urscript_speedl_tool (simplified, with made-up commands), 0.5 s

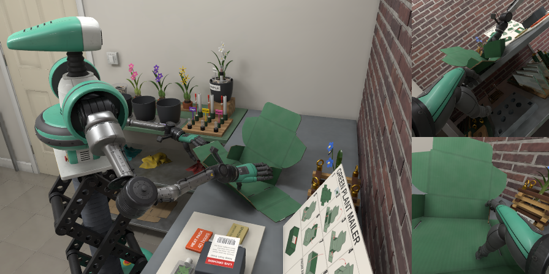R 144 760 1128, 19 82 54, 94 -31 15, 96, tips -5 -3 122, 24 130 107, 0 132 107, -13 131 104, -30 124 84. L -64 820 1422, 49 76 -42, -59 65 49, 65, tips 15 -7 124, 21 -87 126, 4 -86 125, -13 -88 122, -28 -89 109. Base. Camera 1650, -2 45 89, 100 4 0

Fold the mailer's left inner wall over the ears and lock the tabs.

right: speedl(in_tool([0.000, 0.000, 0.000, 0.00, 0.00, 0.00]), a=5)
right: rq_move(0)
right: set_thumb([0.000, 0.000, 0.000])
right: set_index([0.000, 0.000, 0.000])
right: set_middle([0.000, 0.000, 0.000])
right: set_ring([0.000, 0.000, 0.000])
right: set_little([0.000, 0.000, 0.000])
left: speedl(in_tool([0.017, -0.173, -0.046, 0.20, 0.26, 0.29]), a=5)
left: rq_move(80)
left: set_thumb([0.000, 0.000, 0.000])
left: set_index([0.000, 0.000, 0.000])
left: set_middle([0.000, -0.003, 0.000])
left: set_ring([0.000, 0.000, 0.000])
left: set_little([0.000, 0.000, 0.000])
set_base([0.000, 0.000, 0.000])
